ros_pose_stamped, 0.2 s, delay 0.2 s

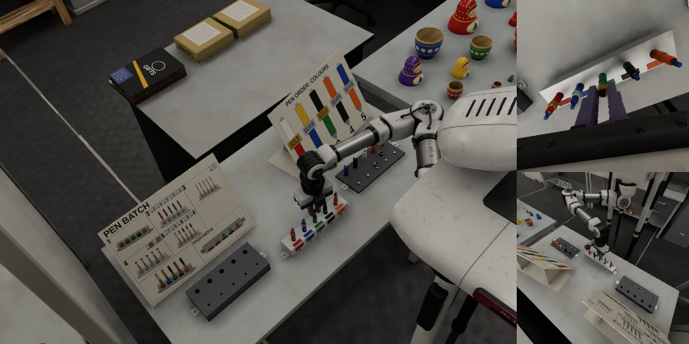R 592 55 110, 0 0 -100, -23 -97 0, 15. Base. Camera -41 640 1362, 54 -35 -77, -66 -74 -13
pose: {position: {x: 0.5918, y: 0.0546, z: 0.1098}, orientation: {x: 0.993, y: -0.114, z: 0.001, w: 0.001}}
gripper: {position: 0.0145}
base: {forward: 0.0000, left: 0.0000, turn_left: 0.000}

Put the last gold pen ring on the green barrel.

pose: {position: {x: 0.5919, y: 0.0547, z: 0.0925}, orientation: {x: 0.993, y: -0.114, z: 0.002, w: 0.000}}
gripper: {position: 0.0002}
